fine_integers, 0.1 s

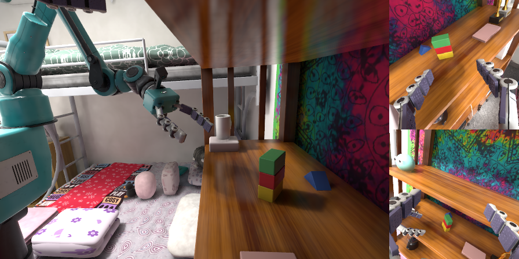R 584 -182 1508, 90 43 -7, 43 -90 4, 116. L 679 -27 1263, 69 -53 -50, -61 -79 0, 86. Camera 723 -455 1376, -10 96 -25, 99 9 -6
58401,-18211,150827,-20556,-5087,-19324,11600,67899,-2715,126343,23418,-7923,13569,8564

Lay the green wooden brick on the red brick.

58430,-18213,150816,-20566,-5093,-19331,11598,66330,-2226,126375,23430,-7960,13484,8566
